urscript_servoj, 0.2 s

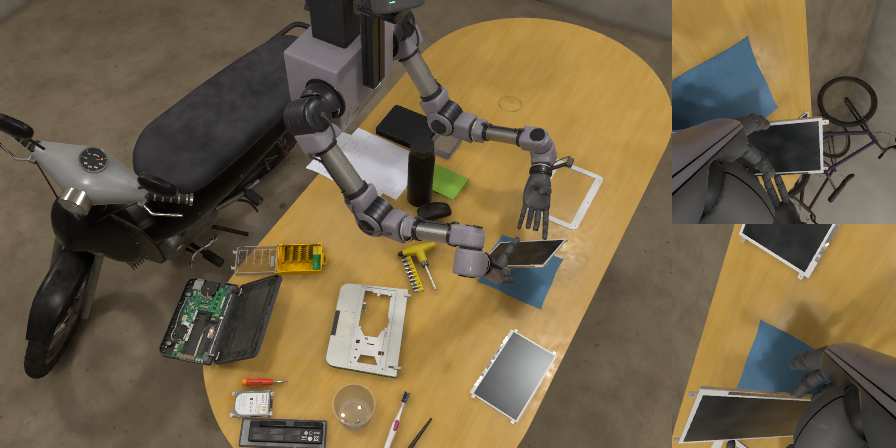R joints 33 3 83 44 -96 109, 631 -124 175, 21 96 -16, 12 -19 -97, 96, tips 15 -12 123, 28 125 114, 5 106 127, -16 107 121, -40 102 103. L joints 29 0 77 73 -76 99, 633 34 208, 18 -89 42, -29 36 89, 96, tips 15 12 123, 30 -142 98, 5 -99 125, -15 -98 122, -44 -122 86. Torso joints 432. Base. Camera 846 -1168 1695, -37 47 -80, 83 55 -6
servoj([0.5787, 0.0451, 1.4501, 0.7629, -1.6711, 1.9022]) # right
rq_move(0) # right
set_thumb([0.015, -0.012, 0.123]) # right
set_index([0.028, 0.125, 0.114]) # right
set_middle([0.005, 0.106, 0.127]) # right
set_ring([-0.016, 0.107, 0.121]) # right
set_little([-0.040, 0.102, 0.103]) # right
servoj([0.5040, -0.0006, 1.3494, 1.2757, -1.3216, 1.7265]) # left
rq_move(0) # left
set_thumb([0.015, 0.012, 0.123]) # left
set_index([0.030, -0.142, 0.098]) # left
set_middle([0.005, -0.099, 0.125]) # left
set_ring([-0.015, -0.098, 0.122]) # left
set_little([-0.044, -0.122, 0.086]) # left
set_torso([0.432])
set_base([0.000, 0.000, 0.0000])

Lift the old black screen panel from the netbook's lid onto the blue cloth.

servoj([0.5758, 0.0410, 1.4346, 0.7887, -1.6430, 1.8918]) # right
set_middle([0.005, 0.098, 0.130]) # right
set_ring([-0.017, 0.108, 0.122]) # right
servoj([0.5128, -0.0037, 1.3063, 1.3299, -1.3240, 1.7027]) # left
set_index([0.029, -0.132, 0.108]) # left
set_middle([0.005, -0.098, 0.125]) # left
set_little([-0.045, -0.121, 0.086]) # left
